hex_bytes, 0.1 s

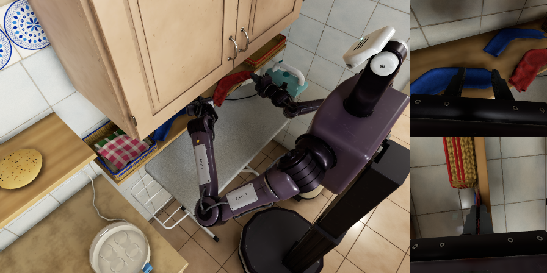R 224 1002 1095, -51 10 85, 5 99 -9, 3. L -60 911 848, -26 50 83, 96 0 29, 44. Base. Camera 2140, -1 81 58, 100 2 0

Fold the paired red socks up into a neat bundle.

7FC7F37FE7FA8037DBFFF80080080080080080098F800800800
